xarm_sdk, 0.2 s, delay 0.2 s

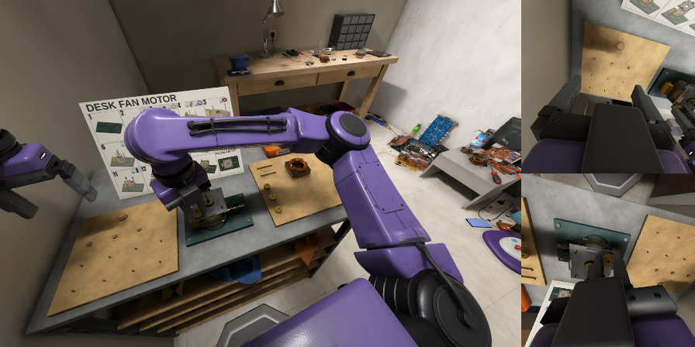R 396 24 113, 0 -1 -100, -33 94 0, 20. L 478 269 178, 0 0 -100, 0 -100 0, 94. Base. Head -23 46. Camera 124 -32 477, 64 -27 -72, -39 -92 0
right.set_servo_cartesian([395.5, 23.8, 112.8, -179.7, -0.1, -160.5])
right.set_gripper_position(184)
left.set_servo_cartesian([478.2, 269.1, 177.7, 180.0, 0.0, 0.0])
left.set_gripper_position(850)
base.move(0.0, 0.0, 0.0)
head.move(-23.0, 45.9)

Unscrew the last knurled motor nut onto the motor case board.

right.set_servo_cartesian([395.8, 24.2, 112.7, -180.2, -0.2, -97.5])
right.set_gripper_position(0)
left.set_servo_cartesian([478.2, 269.2, 177.6, 180.0, 0.0, 0.0])
base.move(-0.2, 0.1, 0.0)
